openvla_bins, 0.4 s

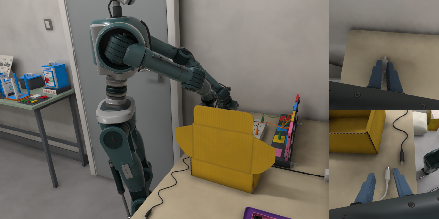R 194 136 1291, -12 93 -34, -97 -4 23, 37. L 397 19 1624, 41 49 77, 79 23 -57, 10. Base. Camera 676, -6 -92 -38

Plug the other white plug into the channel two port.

128 130 130 125 127 129 86 125 124 129 124 127 135 0 128 128 128
